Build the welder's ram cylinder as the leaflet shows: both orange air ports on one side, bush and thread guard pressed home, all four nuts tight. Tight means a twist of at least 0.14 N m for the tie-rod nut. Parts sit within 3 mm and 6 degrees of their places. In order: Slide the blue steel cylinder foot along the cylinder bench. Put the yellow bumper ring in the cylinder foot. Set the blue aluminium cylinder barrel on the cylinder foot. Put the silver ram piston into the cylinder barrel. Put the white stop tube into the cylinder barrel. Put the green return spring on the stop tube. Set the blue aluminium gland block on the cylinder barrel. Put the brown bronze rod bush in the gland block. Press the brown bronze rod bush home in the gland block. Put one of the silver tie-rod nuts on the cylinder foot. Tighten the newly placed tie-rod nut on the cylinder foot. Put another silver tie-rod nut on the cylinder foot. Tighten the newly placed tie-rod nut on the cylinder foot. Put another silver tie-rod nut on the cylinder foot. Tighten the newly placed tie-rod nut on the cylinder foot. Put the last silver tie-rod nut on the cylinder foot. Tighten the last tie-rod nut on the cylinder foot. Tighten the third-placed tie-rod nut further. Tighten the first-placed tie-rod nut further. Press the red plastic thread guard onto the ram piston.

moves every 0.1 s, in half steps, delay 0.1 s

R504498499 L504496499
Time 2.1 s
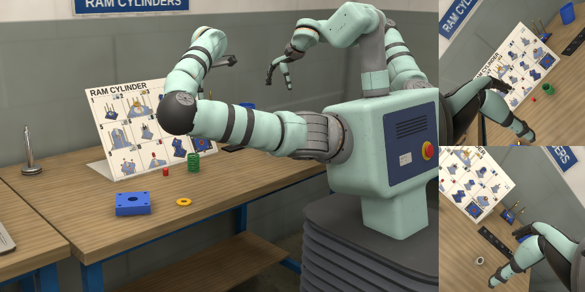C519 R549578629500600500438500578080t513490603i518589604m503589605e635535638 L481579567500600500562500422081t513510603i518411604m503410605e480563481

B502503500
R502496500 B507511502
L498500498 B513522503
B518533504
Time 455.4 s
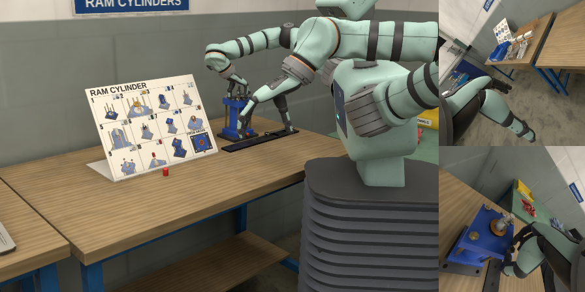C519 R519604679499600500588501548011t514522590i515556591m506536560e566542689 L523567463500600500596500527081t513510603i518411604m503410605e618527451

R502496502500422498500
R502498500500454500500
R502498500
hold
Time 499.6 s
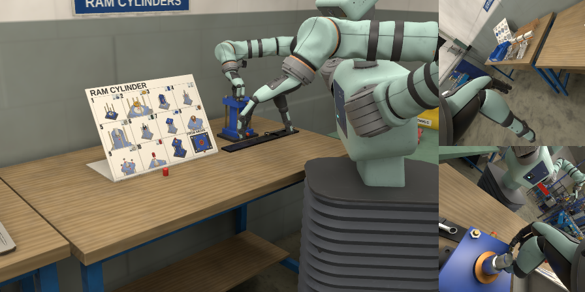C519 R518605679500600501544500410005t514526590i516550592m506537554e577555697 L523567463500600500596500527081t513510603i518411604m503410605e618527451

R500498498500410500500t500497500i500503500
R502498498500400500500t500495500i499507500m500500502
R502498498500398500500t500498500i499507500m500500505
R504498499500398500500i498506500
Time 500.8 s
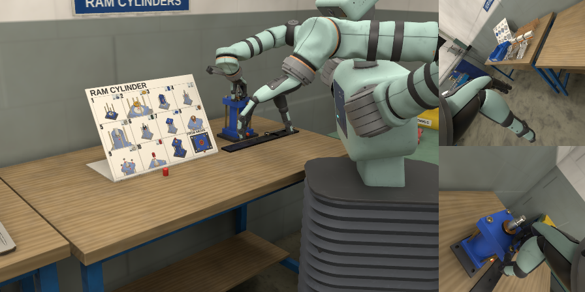C519 R519605679500600500556500583012t514522590i514557591m506537562e569541690 L523567463500600500596500527081t513510603i518411604m503410605e618527451

hold
hold
R502498500500500500500t500502500i500498500
R502498500500498500500t500504500i500495500
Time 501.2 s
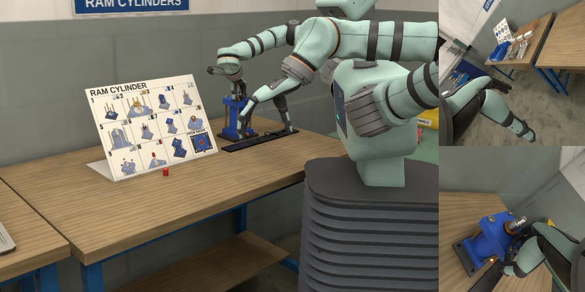C519 R519605679500600500555500583011t514523590i514557591m506537562e569541690 L523567463500600500596500527081t513510603i518411604m503410605e618527451

hold
R502496500500506502500t500503500i500496500
R502498500500536502500t500502500i500496500
R502498500500568500500t500502500
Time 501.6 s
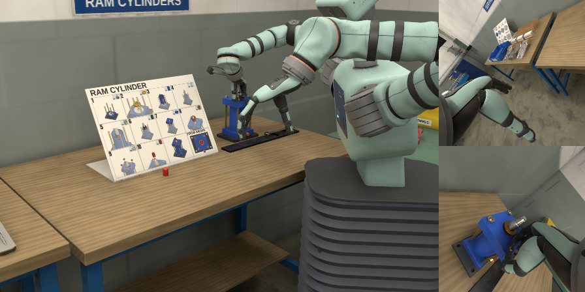C519 R519605679499600500564501577005t515526590i515551591m506537562e568542690 L523567463500600500596500527081t513510603i518411604m503410605e618527451

R502498500500590500500t500502500i500498500
R500498498500600500500t501505497i501494497m500500499
R502498500500602500500t502512493i503488492m500500497
R502498500500602500500t502515491i503484490
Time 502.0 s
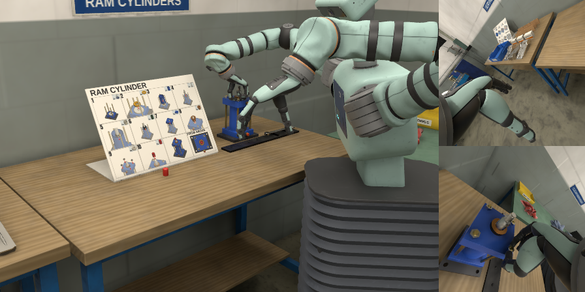C519 R518605679500600500599500513002t514528590i516550591m506537561e564546689 L523567463500600500596500527081t513510603i518411604m503410605e618527451

R502496500500602500500t502512493i502487491m500500497
R502496500500602500500t502513494i500487493m500500497
R502496502500602502500t502511495i500489494
R502496502500602502500t502509496i500490495m500500497
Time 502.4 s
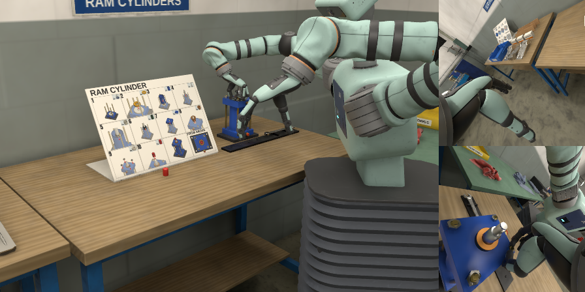C519 R518605679500600501580500439001t513529590i518548591m506537557e569554694 L523567463500600500596500527081t513510603i518411604m503410605e619527451

R502496502500596502500t503508496i499492496
R502496502498582502500t504506497i497494497m500500497
R500496500498548502500t503505498i501495498
Rt502504498i500496498
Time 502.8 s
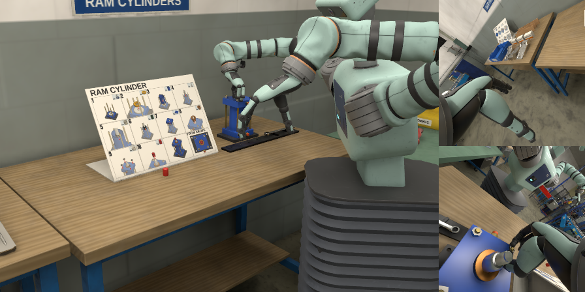C519 R518605679501600500533500406002t514528590i515548591m506537554e579556697 L524567463500600500596500527081t513510603i518411604m503410605e618527451

Rt502503499i501497499m500501499
Rt501502499i500498499
hold
Rt500501500i500499500m500499500
R502496500500494500500t499500500i499500500
